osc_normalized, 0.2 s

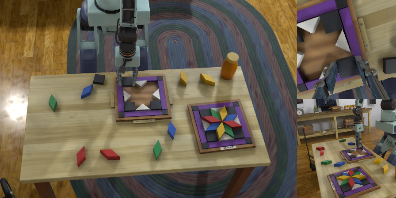R 353 48 69, 0 -1 -100, -4 -100 1, 44. Base. Camera 1348 -12 1334, -57 9 -81, 10 99 4

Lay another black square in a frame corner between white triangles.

[0.005, 0.024, -0.031, 0.000, 0.010, 0.047, 0.46, 0.000, 0.000, 0.000]
